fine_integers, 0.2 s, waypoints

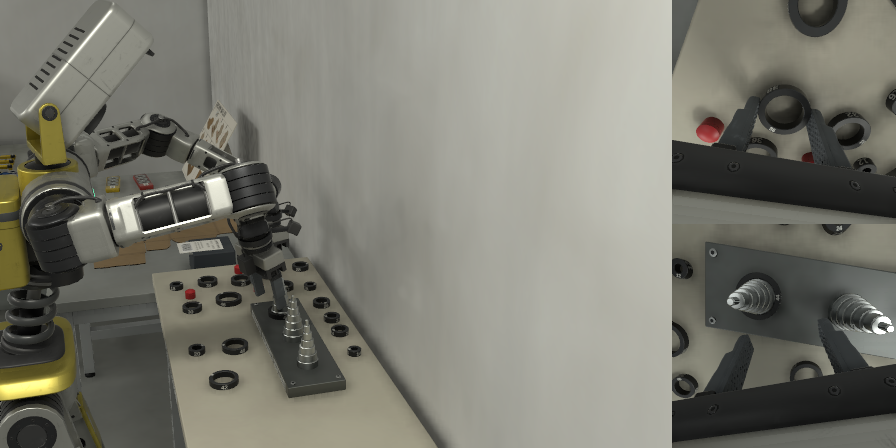R 445 26 88, 21 9 -97, 32 -95 -2, 70. L 520 321 19, 0 0 -100, 34 -94 0, 51. Base. Camera 51 -1527 813, 31 89 -33, 94 -33 0
44484,2578,8800,-30309,-4959,-3391,6977,51990,32077,1916,30916,5365,-62,5100,0,0,0

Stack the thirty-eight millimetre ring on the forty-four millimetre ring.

41279,-1290,9125,-30769,-4180,-1271,6977,51647,29549,4616,30946,5257,-49,4117,2,6,1
